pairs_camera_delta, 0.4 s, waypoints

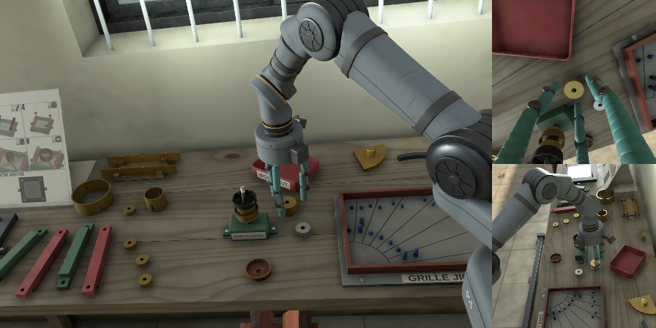R 95 82 1145, 14 78 61, 98 -21 5, 66. Camera 1626, -13 -79 -60

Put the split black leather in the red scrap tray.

position x=-39 y=-52 z=-63 rotation rx=+0.0 ry=-1.8 rz=-1.1
